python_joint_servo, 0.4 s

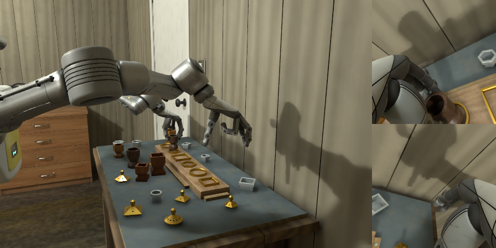R joints 98 67 -92 100 69 -73 84, 751 -308 1047, 0 0 -100, 91 -42 0, 104, tips 9 -10 133, 26 112 135, 7 113 135, -11 44 71. L joints 85 56 -87 103 55 -71 90, 745 204 936, 0 0 -100, -97 -26 0, 37, tips 14 -22 134, 26 -76 135, 7 -75 135, -11 -46 63. Torso joints 636. Base. Camera 335 -1102 1295, 33 92 -21, 94 -34 -1
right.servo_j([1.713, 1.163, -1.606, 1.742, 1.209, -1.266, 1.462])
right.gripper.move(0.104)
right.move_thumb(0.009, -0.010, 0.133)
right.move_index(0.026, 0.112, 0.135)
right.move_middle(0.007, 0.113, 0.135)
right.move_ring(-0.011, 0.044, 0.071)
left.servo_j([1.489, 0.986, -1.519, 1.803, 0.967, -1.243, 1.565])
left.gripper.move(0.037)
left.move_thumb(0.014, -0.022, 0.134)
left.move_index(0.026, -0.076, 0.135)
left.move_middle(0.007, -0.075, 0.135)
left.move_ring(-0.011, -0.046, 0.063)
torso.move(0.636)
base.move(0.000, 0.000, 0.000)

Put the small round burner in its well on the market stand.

left.servo_j([1.475, 0.974, -1.522, 1.792, 0.951, -1.235, 1.571])
left.gripper.move(0.022)
left.move_thumb(0.014, -0.029, 0.133)
left.move_index(0.025, -0.072, 0.134)
left.move_middle(0.007, -0.074, 0.135)
left.move_ring(-0.011, -0.045, 0.062)
